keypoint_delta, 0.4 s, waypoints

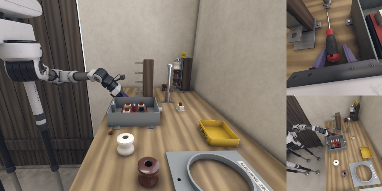R -80 314 798, 70 71 9, 12 0 -99, 50. Base. Camera 330, 0 33 94, 100 -1 0

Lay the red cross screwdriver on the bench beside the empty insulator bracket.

R501483502499500504500500495 B500500500
